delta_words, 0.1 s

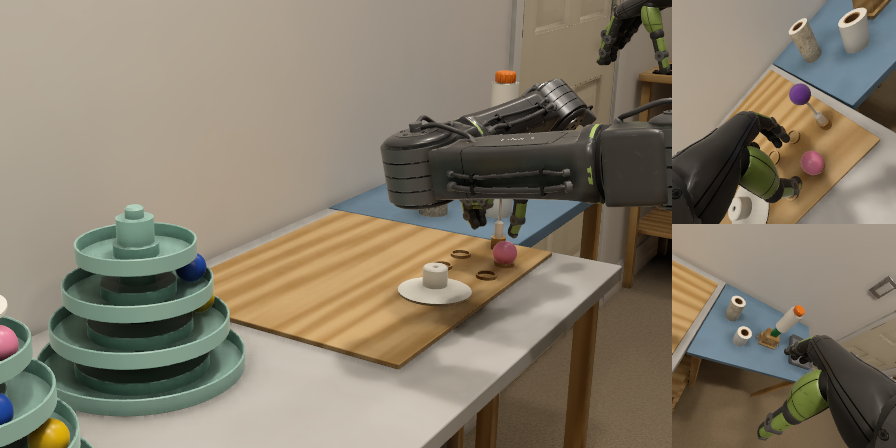R 495 249 1675, 0 100 0, -64 0 76, 96, tips 15 -12 123, 21 106 124, 4 106 125, -13 107 122, -28 104 102. L 246 466 1464, -1 100 -1, 68 0 -73, 50, tips 15 -14 124, 23 -80 125, 7 -79 125, -10 -40 66, -21 -39 60. Base. Camera 543, 0 30 95, 100 -1 0

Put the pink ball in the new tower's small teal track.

R right 0 tipaway 0 L right 17 down 4 away 5 tipaway 0 close 1t500500500i500501500m500500500r500500499l501500499 B500500500
